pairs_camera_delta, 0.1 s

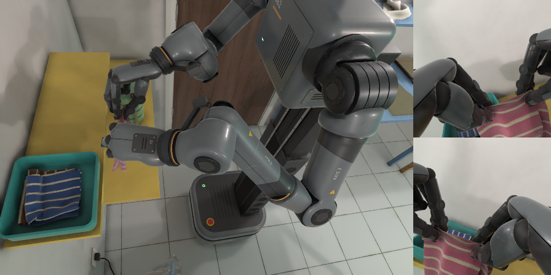R -196 -57 571, -37 86 36, -84 -15 -52, 0, tips 17 36 124, 24 51 125, 6 48 125, -14 43 56. L -182 6 528, -54 11 83, 84 16 52, 0, tips 16 -35 124, 24 -50 125, 6 -48 125, -14 -43 56. Base. Camera 1026, 14 -56 -82

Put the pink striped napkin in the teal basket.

R: position x=-1 y=+16 z=-16 rotation rx=+0.1 ry=+0.3 rz=-0.8 thumb thumb_x=+3 thumb_y=+32 thumb_z=-14 index index_x=-1 index_y=-18 index_z=-8 middle middle_x=+0 middle_y=-15 middle_z=-10 ring ring_x=+0 ring_y=-1 ring_z=+1 | L: position x=-1 y=+16 z=-16 rotation rx=+0.0 ry=+0.5 rz=-0.4 thumb thumb_x=+5 thumb_y=-33 thumb_z=-15 index index_x=-2 index_y=+18 index_z=-8 middle middle_x=+0 middle_y=+14 middle_z=-9 ring ring_x=+0 ring_y=+0 ring_z=+0 | base forward=+0 left=+0 turn_left=+0.0
